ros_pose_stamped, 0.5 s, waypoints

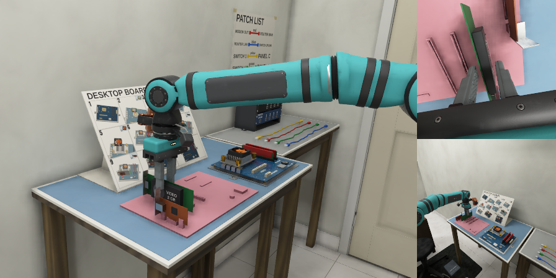R 871 239 873, -1 0 -100, 2 100 0, 28. Base. Camera 331 849 1225, 54 -79 -28, -82 -57 6
pose: {position: {x: 0.8712, y: 0.2387, z: 0.8734}, orientation: {x: -0.012, y: -1.000, z: 0.001, w: 0.003}}
gripper: {position: 0.0280}
base: {forward: 0.0000, left: 0.0000, turn_left: 0.000}

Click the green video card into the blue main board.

pose: {position: {x: 0.8712, y: 0.2387, z: 0.8654}, orientation: {x: -0.012, y: -1.000, z: -0.001, w: 0.001}}
base: {forward: 0.0001, left: 0.0001, turn_left: 0.000}
